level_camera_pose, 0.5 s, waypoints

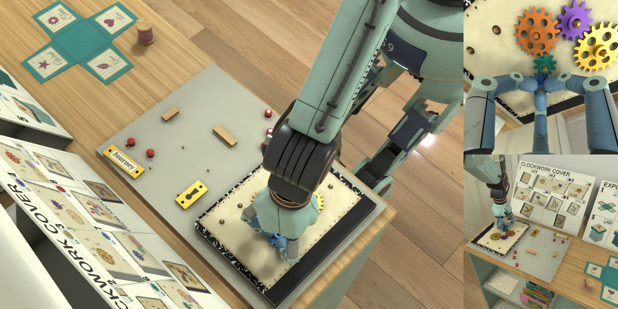R 103 886 379, -1 100 0, 96 1 -28, 12, tips 0 -14 132, 11 7 132, -13 7 133. Camera 1713, 3 86 51, 100 -3 0
R526721345499600500596501472012t500500500i500500500m500500500

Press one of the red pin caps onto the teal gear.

R526714352499600500597500475025t500493500i506503499m494503499
